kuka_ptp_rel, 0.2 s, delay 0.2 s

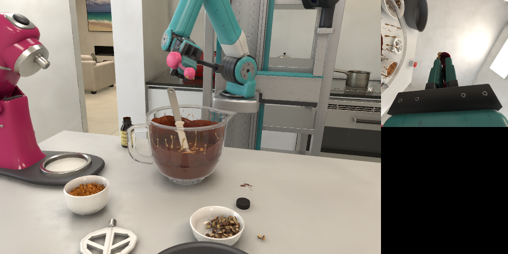R joints 49 21 143 -74 -19 -5, 635 -197 312, 94 30 -16, 1 45 89, 9. Torso joints 775. Camera 1377 -13 418, -92 -22 -32, -23 97 1

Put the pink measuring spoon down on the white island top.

PTP_REL {A1 -1.35, A2 -3.27, A3 -1.94, A4 4.84, A5 8.17, A6 7.45}
GRIP(0.0)
